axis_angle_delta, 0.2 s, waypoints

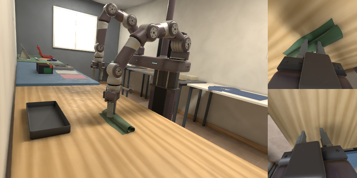R 341 -305 933, 1 0 -100, 97 -23 1, 50. L 538 113 833, 0 1 -100, -85 -52 0, 32. Base. Camera 1053 687 1145, -74 -64 -22, -67 74 12

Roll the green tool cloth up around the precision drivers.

right position: 0.1 0.0 0.0
left position: 0.5 -0.1 2.2; rotation: 0.18 -0.98 0.01 0.3
base: 0.0 0.0 0.0
